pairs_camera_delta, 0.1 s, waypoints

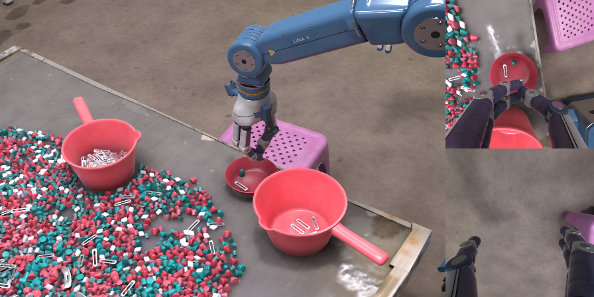R 468 -307 1611, 8 75 66, -62 55 -55, 126, tips 0 -75 146, 12 74 147, -12 74 147. L 69 5 1205, 7 75 66, 82 -43 39, 0, tips 0 5 144, 12 -5 146, -12 -5 145. Camera 891, -8 -75 -66

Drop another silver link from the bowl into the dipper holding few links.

R: position x=+0 y=+0 z=+0 rotation rx=+0.1 ry=-0.1 rz=+0.1 | L: position x=+4 y=-3 z=-21 rotation rx=+0.8 ry=+7.2 rz=+6.3 thumb thumb_x=+0 thumb_y=-24 thumb_z=-15 index index_x=+0 index_y=+19 index_z=-11 middle middle_x=+0 middle_y=+19 middle_z=-10
